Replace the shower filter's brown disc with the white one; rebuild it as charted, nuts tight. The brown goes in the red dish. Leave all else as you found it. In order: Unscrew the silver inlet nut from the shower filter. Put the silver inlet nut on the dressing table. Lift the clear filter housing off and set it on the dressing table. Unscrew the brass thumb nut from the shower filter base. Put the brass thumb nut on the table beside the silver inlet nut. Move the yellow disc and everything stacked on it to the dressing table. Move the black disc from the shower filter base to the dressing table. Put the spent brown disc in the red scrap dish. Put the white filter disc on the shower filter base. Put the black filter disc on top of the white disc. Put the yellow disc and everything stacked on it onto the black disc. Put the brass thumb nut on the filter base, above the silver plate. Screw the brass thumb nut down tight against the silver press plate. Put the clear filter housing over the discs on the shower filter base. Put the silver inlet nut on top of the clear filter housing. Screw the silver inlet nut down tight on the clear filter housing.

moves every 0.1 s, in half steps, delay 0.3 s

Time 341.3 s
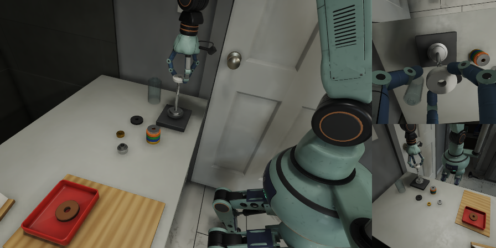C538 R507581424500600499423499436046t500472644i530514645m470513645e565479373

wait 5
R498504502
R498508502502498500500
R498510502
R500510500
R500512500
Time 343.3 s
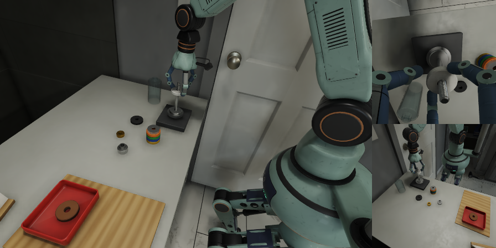C538 R506595424500600500423500436046t500472644i530514645m470513645e560482377

R504522503482500521500
R504522503480500525500
R504522503480500525500
R501520504482500521500
R502516502487500516500
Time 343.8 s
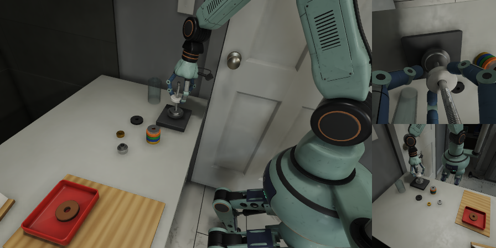C538 R507604424486598489424482437046t500472644i530514645m470513645e558485382

R500518500492500511500i490498498
R500522500
R500524500
R500524500
R500524500
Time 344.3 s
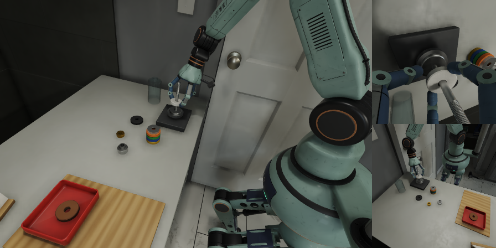C538 R506609424471593477429463440046t500472644i531514645m471513645e559488389

R500524500
R500518500
R500512500
R500506500
hold
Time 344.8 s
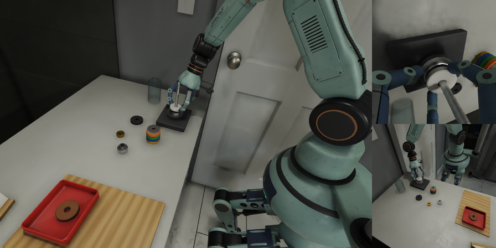C538 R506615424471593477429463440046t500472644i530514645m471513645e556491392

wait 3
Ri491498498m508499498
Rt500497501i495500499m504501499
R500500500500502500500t500491502i501504501m498505501
Rt500488502i505506501m494507501
Rt500490501i505506501m494507501
Ri504505501m495504501
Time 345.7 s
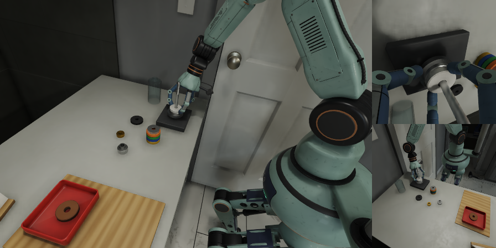C538 R506616424471593477429463440048t500471645i530514646m470514645e556492392

Ri502502500m498501500
R500498500
R500484500
R500466500
R500438500502498498500
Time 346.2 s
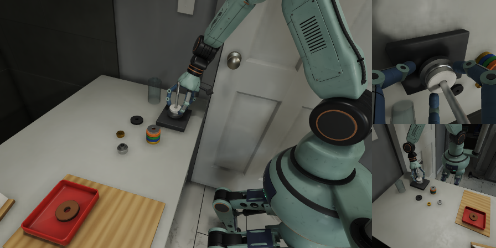C538 R506616424471593477428463441066t500459646i535521647m464521647e556492392

R498416500503498494500
R498402500508500491500
R498396500511500486500
R496396497513500482500
R487398496515500482500
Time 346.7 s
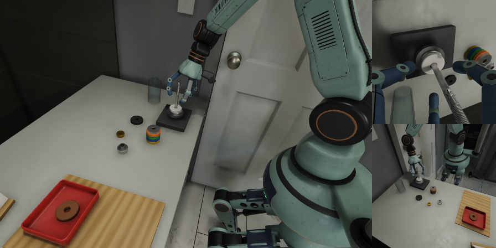C538 R506601424474594479428466440066t500459646i536521647m464520646e560486387

R453426488513500482500
R420458482513500482500
R400492481513500482500
R398516479513500484500
R406542480510500490500
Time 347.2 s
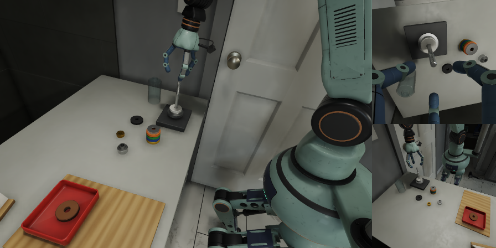C538 R500577423489599492424486437066t500459646i536521647m464520646e566478375

R420562482505500495500
R435580487
R451592492
R466600494
R478602496
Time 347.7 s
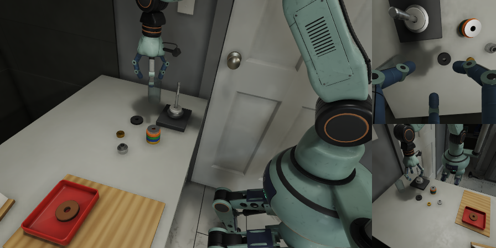C538 R476586418501600500423501436066t500459646i536521647m464520646e548491377

R487600496
R492590499
R498568500
R500542500
R500520500
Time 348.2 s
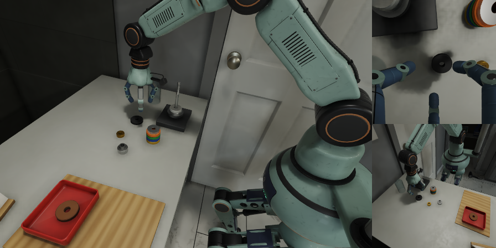C538 R469612417500600500423500436066t500459646i536521647m464520646e535505381

hold
hold
hold
R500500500
R500502500t500498500i501500500m499501500
R500510498
